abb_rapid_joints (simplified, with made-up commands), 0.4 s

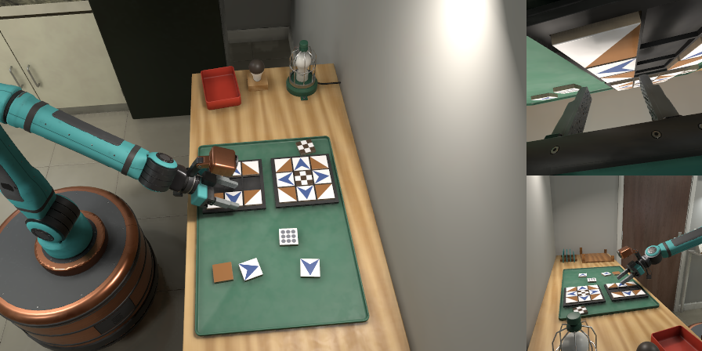R joints 14 -7 122 55 19 -64, 717 -99 911, 81 7 -58, -9 100 0, 62. Camera 843 -811 1935, -3 61 -80, 100 1 -3
MoveAbsJ [13.7,-7.1,122.4,54.7,18.9,-64.3], v10, fine, tool0;
g_MoveTo 62.2;

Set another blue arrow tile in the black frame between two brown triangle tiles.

MoveAbsJ [17.8,-0.3,114.5,54.2,21.1,-64.7], v200, fine, tool0;
